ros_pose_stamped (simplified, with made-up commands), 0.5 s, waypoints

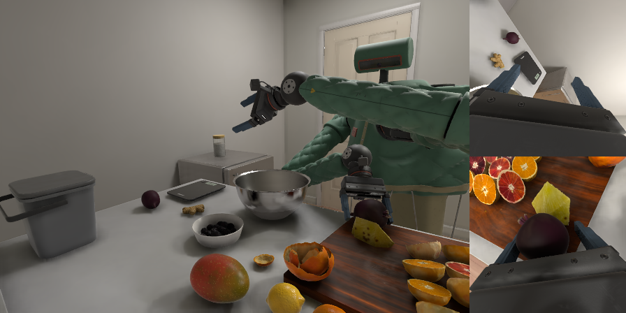R 356 511 955, 16 74 -65, 99 -13 9, 101. L 694 343 1243, 72 -61 -34, -27 -70 67, 105. Camera 712 1186 1283, 1 -98 -20, -100 0 -5
right_pose: {position: {x: 0.3561, y: 0.5109, z: 0.9545}, orientation: {x: -0.669, y: -0.616, z: -0.339, w: 0.242}}
right_gripper: {position: 0.1006}
left_pose: {position: {x: 0.6936, y: 0.3431, z: 1.2428}, orientation: {x: 0.818, y: 0.037, z: 0.423, w: 0.389}}
left_gripper: {position: 0.1046}

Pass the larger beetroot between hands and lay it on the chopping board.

right_pose: {position: {x: 0.3524, y: 0.5054, z: 0.9673}, orientation: {x: -0.669, y: -0.616, z: -0.339, w: 0.242}}
right_gripper: {position: 0.1100}
left_pose: {position: {x: 0.6935, y: 0.3433, z: 1.2428}, orientation: {x: 0.818, y: 0.037, z: 0.422, w: 0.389}}
